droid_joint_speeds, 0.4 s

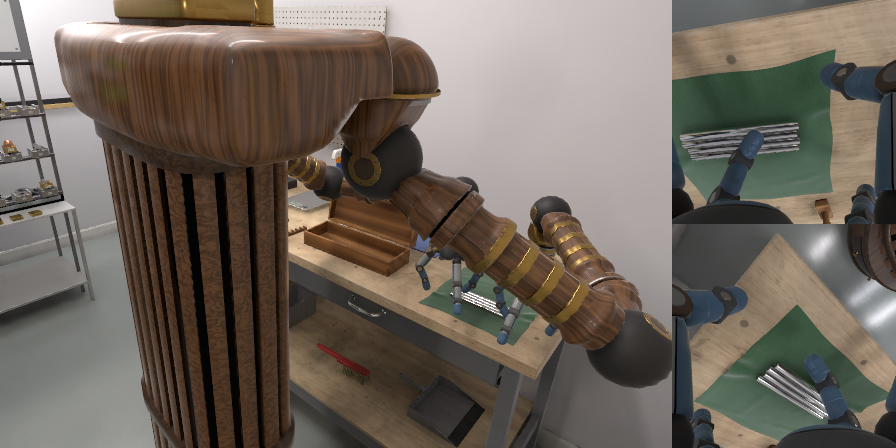R joints 74 61 -96 118 62 -98 -51, 555 -352 80, 0 0 -100, -7 100 0, 86, tips 0 -59 179, 146 0 157, 0 46 179, -146 0 157. L joints 11 55 -82 98 55 -102 33, 557 -127 68, 1 0 -100, -67 74 0, 85, tips 0 59 179, 146 0 158, 0 -46 179, -146 0 158. Torso joints 464. Base. Camera -436 -684 724, 64 66 -40, 73 -69 3

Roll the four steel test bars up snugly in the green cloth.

[-0.04, -0.07, -0.09, 0.04, -0.09, 0.02, 0.10, 0.77, 0.000, 0.045, -0.002, 0.000, 0.000, 0.000, 0.000, -0.042, -0.002, 0.000, 0.000, 0.000, 0.19, 0.11, -0.30, 0.23, 0.11, 0.14, -1.12, 0.76, 0.000, -0.042, 0.000, 0.000, 0.000, 0.000, 0.000, 0.038, 0.001, 0.000, 0.000, 0.000, 0.001, 0.000, 0.000, 0.000]
